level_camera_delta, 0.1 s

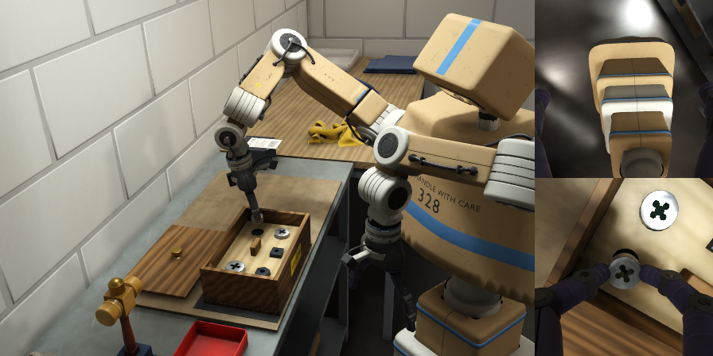R -70 690 1159, 18 98 5, 20 1 -98, 22, tips 0 -19 145, 0 20 146. L 168 668 785, 0 100 0, -56 0 83, 126, tips 0 75 146, 0 -74 147. Camera 815, -3 45 89, 100 6 0

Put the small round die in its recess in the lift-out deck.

R498514498499500501485t500532482i500453469 L500499501
